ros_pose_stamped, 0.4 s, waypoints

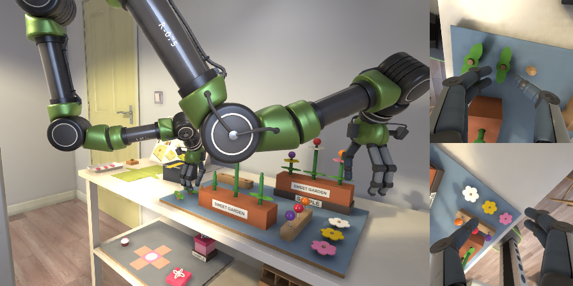R 544 -489 947, 0 0 -100, -62 -78 0, 79, tips 0 -49 146, 12 47 147, -12 47 147. L 467 34 815, -1 7 -100, 97 22 0, 32, tips 0 26 146, 12 -24 147, -12 -24 147. Camera -75 -640 1114, 68 71 -16, 72 -69 3
right_pose: {position: {x: 0.5444, y: -0.4886, z: 0.9465}, orientation: {x: 0.944, y: -0.330, z: 0.000, w: 0.002}}
right_gripper: {position: 0.0792}
right_thumb: {thumb_x: 0.0000, thumb_y: -0.0490, thumb_z: 0.1456}
right_index: {index_x: 0.0115, index_y: 0.0474, index_z: 0.1469}
right_middle: {middle_x: -0.0115, middle_y: 0.0474, middle_z: 0.1469}
left_pose: {position: {x: 0.4666, y: 0.0338, z: 0.8146}, orientation: {x: -0.623, y: -0.782, z: -0.023, w: 0.026}}
left_gripper: {position: 0.0324}
left_thumb: {thumb_x: 0.0000, thumb_y: 0.0255, thumb_z: 0.1456}
left_index: {index_x: 0.0115, index_y: -0.0241, index_z: 0.1465}
left_middle: {middle_x: -0.0115, middle_y: -0.0238, middle_z: 0.1469}

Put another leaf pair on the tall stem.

right_gripper: {position: 0.0796}
right_thumb: {thumb_x: 0.0000, thumb_y: -0.0487, thumb_z: 0.1456}
right_index: {index_x: 0.0115, index_y: 0.0477, index_z: 0.1469}
right_middle: {middle_x: -0.0115, middle_y: 0.0477, middle_z: 0.1469}
left_pose: {position: {x: 0.4668, y: 0.0343, z: 0.7959}, orientation: {x: -0.625, y: -0.780, z: -0.023, w: 0.026}}
left_gripper: {position: 0.0163}
left_thumb: {thumb_x: 0.0000, thumb_y: 0.0170, thumb_z: 0.1451}
left_index: {index_x: 0.0115, index_y: -0.0167, index_z: 0.1467}
left_middle: {middle_x: -0.0115, middle_y: -0.0154, middle_z: 0.1464}
